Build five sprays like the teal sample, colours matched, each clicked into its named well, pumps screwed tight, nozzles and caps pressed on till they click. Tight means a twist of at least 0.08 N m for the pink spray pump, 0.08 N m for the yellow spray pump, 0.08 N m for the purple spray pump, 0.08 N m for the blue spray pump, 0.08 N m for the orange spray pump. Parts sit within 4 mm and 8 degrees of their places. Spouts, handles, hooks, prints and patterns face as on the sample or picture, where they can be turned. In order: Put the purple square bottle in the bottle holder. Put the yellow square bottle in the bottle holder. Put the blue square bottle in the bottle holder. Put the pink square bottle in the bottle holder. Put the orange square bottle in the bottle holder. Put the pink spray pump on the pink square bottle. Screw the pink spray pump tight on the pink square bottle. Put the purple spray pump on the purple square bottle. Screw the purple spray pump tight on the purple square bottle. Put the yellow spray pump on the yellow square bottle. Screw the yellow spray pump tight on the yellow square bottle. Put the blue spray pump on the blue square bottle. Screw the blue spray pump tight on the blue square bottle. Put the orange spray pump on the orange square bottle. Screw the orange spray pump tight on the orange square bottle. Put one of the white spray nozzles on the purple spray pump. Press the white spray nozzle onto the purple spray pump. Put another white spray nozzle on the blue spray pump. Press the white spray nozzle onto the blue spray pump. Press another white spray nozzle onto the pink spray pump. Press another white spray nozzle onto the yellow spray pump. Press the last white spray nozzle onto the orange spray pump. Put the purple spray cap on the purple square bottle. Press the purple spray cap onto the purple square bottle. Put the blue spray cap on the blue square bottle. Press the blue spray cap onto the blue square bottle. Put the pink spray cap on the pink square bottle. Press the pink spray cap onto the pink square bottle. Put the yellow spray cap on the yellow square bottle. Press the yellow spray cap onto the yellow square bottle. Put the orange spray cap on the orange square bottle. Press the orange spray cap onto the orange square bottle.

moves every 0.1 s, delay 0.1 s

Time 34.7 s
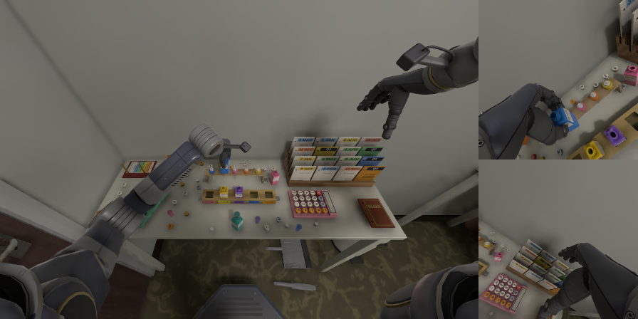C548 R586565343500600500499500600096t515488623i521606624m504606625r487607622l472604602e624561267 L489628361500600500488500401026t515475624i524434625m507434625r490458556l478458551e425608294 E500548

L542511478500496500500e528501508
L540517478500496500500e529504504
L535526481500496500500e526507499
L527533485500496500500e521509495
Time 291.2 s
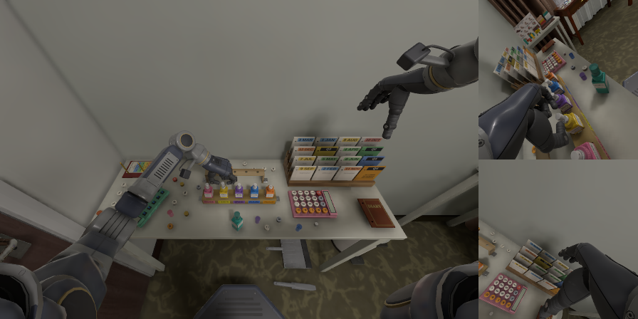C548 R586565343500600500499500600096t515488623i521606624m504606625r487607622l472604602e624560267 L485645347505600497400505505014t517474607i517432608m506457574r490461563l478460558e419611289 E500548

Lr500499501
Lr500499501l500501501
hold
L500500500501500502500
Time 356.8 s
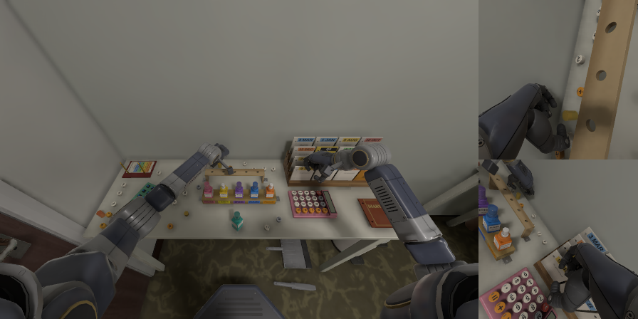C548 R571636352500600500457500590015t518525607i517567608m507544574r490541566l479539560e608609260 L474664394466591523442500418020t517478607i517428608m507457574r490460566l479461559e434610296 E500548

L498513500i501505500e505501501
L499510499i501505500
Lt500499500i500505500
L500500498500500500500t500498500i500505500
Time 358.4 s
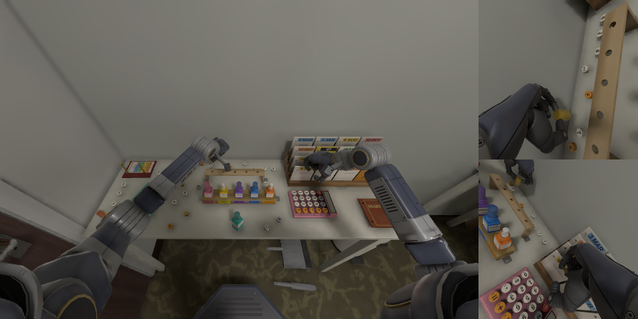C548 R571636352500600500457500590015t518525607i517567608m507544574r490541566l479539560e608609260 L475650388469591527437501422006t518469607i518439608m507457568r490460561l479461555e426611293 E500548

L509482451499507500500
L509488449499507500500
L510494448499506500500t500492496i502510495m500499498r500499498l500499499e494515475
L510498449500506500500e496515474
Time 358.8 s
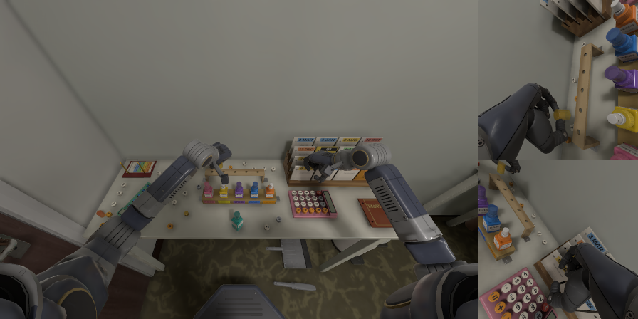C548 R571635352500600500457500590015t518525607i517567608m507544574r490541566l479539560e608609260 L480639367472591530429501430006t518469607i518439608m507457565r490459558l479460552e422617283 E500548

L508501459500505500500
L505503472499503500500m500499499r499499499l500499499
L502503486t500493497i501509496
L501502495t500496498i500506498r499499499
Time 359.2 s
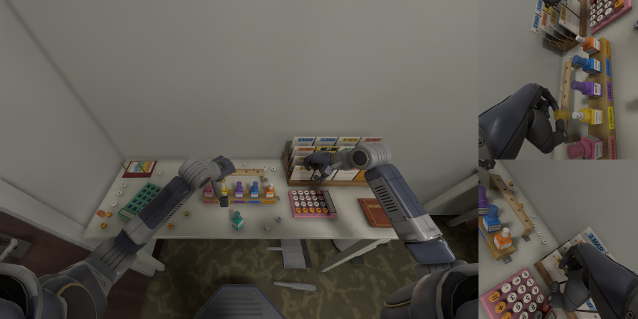C548 R571635352500600500457500590015t518525607i517567608m507544574r490541566l479539560e608609260 L483639351474591532424501435007t518469607i519439608m507456563r490458556l478459552e421623273 E500548

Lt500497498r500499500
hold
Li501506497m500500501
L499499499
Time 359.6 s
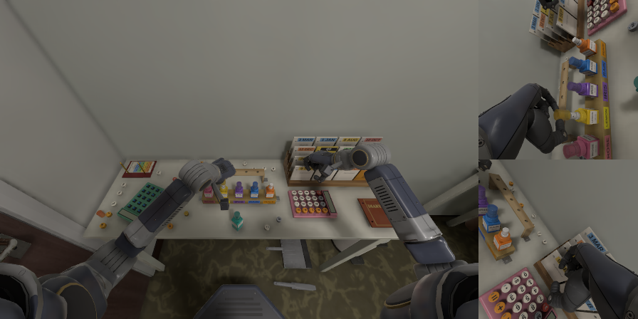C548 R571635352500600500457500590015t518525607i517567608m507544574r490541566l479539560e608608260 L484640349474591531424501435007t518469607i518439609m507455563r490457556l478458551e421623272 E500548

hold
L498500499
hold
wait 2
L499501499501500500500
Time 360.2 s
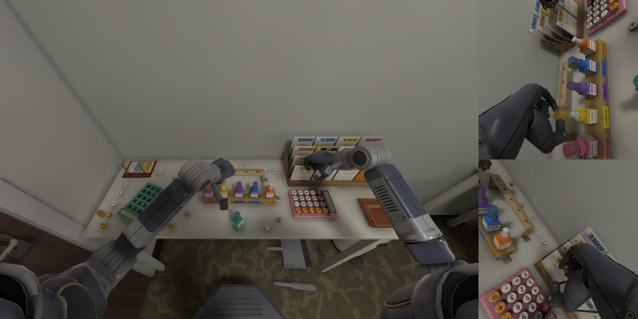C548 R571635352500600500457500590015t518525607i517567608m507544574r490541566l479539560e608609260 L483640349474591531424501435007t518469607i518439609m507455564r490457556l478458551e421623272 E500548

L499503499503500500500
L499507499
L499510499
L499510499
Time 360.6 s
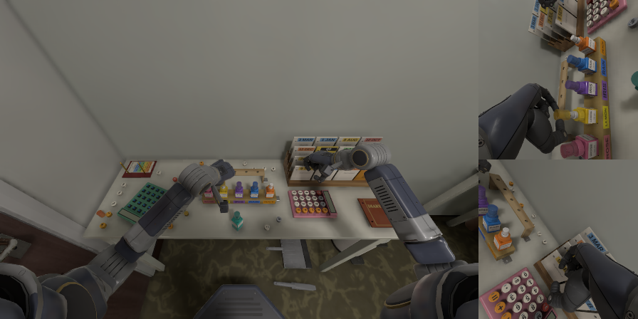C548 R571635352500600500457500590015t518525607i517567608m507544574r490541566l479539560e608609260 L483641349474591533424502435007t518469607i518439609m507455564r490457556l478458551e421625270 E500548

L499509499
L499507499
L499505499
L499503499
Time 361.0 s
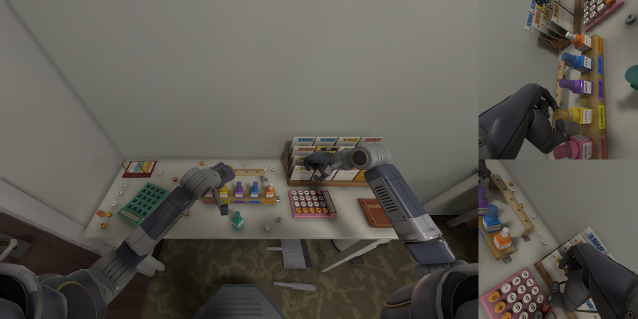C548 R571635352500600500457500590015t518525607i517567608m507544574r490541566l479539560e608609260 L483646349474591534424502435007t518469607i518439609m507455564r490457556l478458551e422626267 E500548

L499502499
hold
hold
hold
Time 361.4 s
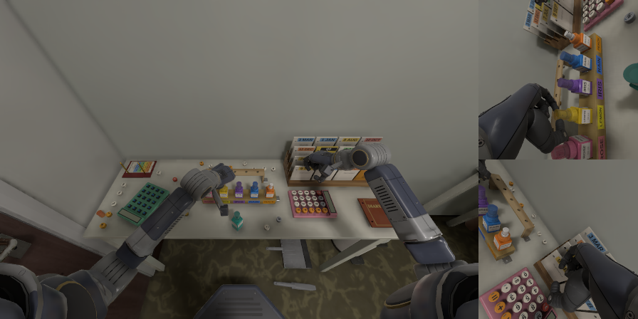C548 R571635352500600500457500590015t518525607i517567608m507544574r490541566l479539560e608609260 L483647349474591534424502435007t518469607i518439608m507455564r490457556l478458551e422626266 E500548

Lt500499499i501503498
Lt499500500i500501500
Lt500502500i500499500
Lt500503500i500498500
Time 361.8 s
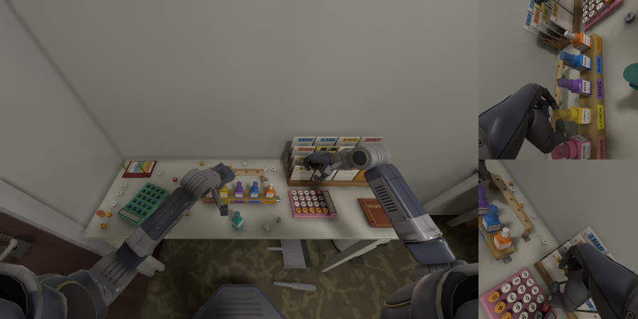C548 R571635352500600500457500590015t518525607i517567608m507544574r490541566l479539560e608609260 L483647349474591533424502435008t517469607i518438609m507455564r490457556l478458551e422626266 E500548

L500500499t500504501i500496500
Lt499505500i499494499m500501503r500501502l500501501
Lt500502499i499496499m500501505r500500504l501503503
Lm500500506r500501504l500501504
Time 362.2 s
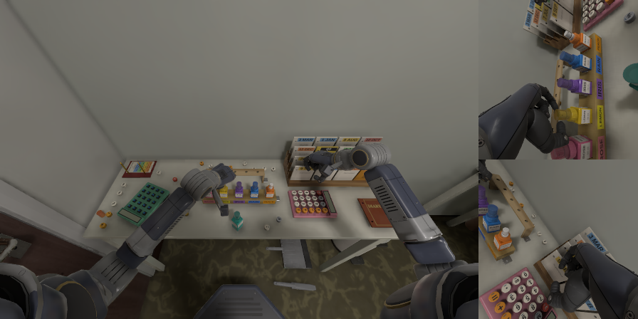C548 R571635352500600500457500590015t518525607i517567608m507544574r490541566l479539560e608609260 L483647349474591533424502435015t517474607i517433608m507455565r490457557l478459551e422626266 E500548

L499495499m500500506r500502506l500501503
L499488499m500501505r500502505l500499504
L500487499m500501504r500500503l501501505
L500493498r500500502l501501504
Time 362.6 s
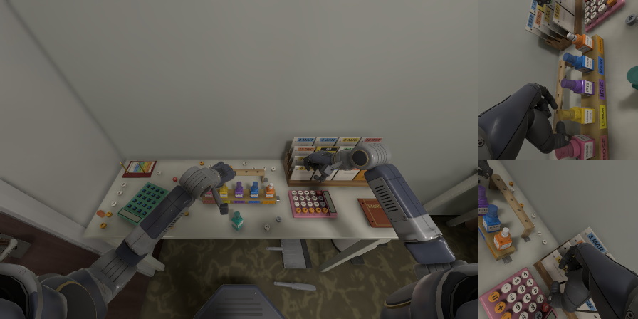C548 R571635352500600500457500590015t518525607i517567608m507544574r490541566l479539560e608609260 L483644349474591534424502435015t517474606i517432608m507456572r490459563l478460556e422626267 E500548

Lr500500502
hold
hold
L501499501496500498500
L502499502493500496500
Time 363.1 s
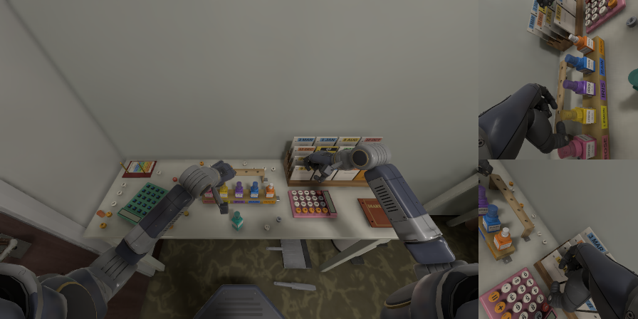C548 R571635352500600500457500590015t518525607i517567608m507544574r490541566l479539560e608609260 L483643349474591534424502435015t517474606i517432608m507457574r490459565l479461559e422625268 E500548

L503499503491500495500
L504499503489500494500
L505499503488500493500
L505500503489500493500
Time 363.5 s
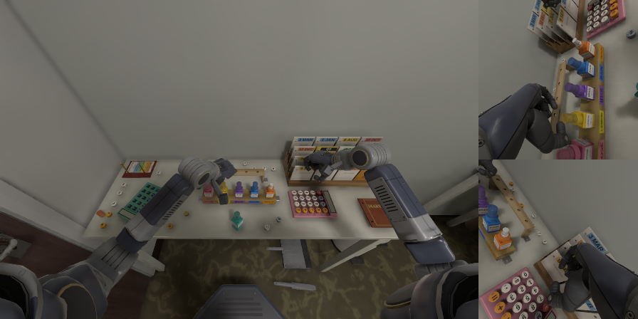C548 R571635352500600500457500590015t518525607i517567608m507544574r490541566l479539560e608609260 L485643350481596521424499435015t517474606i517432608m507457574r490459566l479461559e421622275 E500548

L503500502491500495500
L502500501493500496500
L501500500496500497500
hold
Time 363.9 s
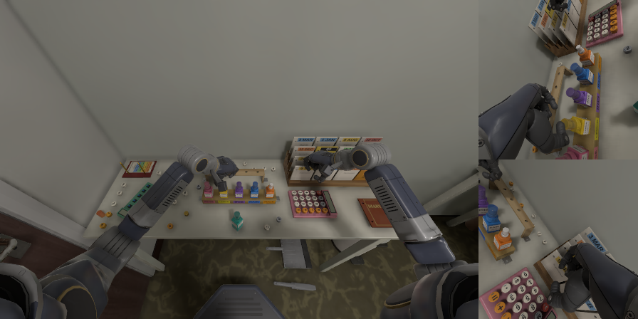C548 R571635352500600500457500590015t518525607i517567608m507544574r490541566l479539560e608609260 L487643350489599506424496435015t517474606i517432608m507457574r490459566l479461559e422619280 E500548

hold
L499500499
L500501499
L500503499
L500504499500500501500
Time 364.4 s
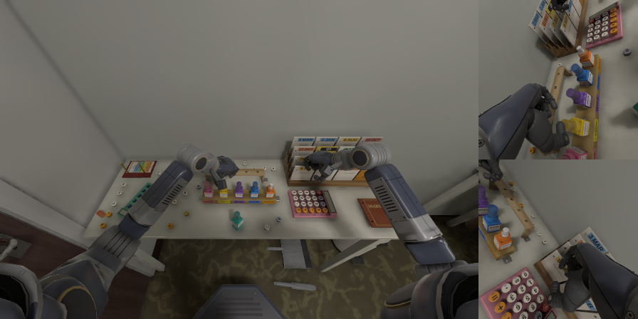C548 R571635352500600500457500590015t518525607i517567608m507544574r490541566l479539560e608609260 L487644350490599505424496436015t517474606i517432608m507457574r490459566l479461559e422619280 E500548

L499505499499499502500
L498505498497499503500
L497507498496500504500t500500501
L498509499497500504500
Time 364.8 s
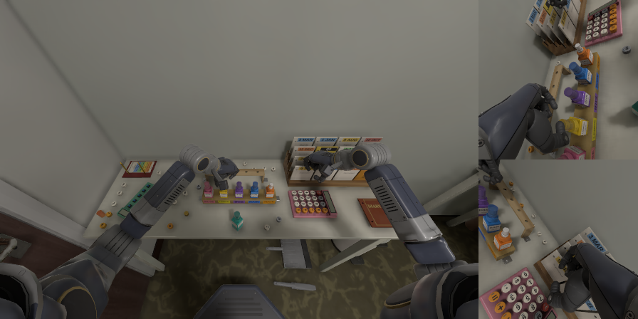C548 R571635352500600500457500590015t518525607i517567608m507544574r490541566l479539560e608609260 L487645350487599503424492435014t517473605i517432608m507457574r490459566l479461559e423619281 E500548

L498511499497499503500t500501503e500496505
L497513499497499503500
L497514499497500502500t501502505
L497514499498500501500t501503505
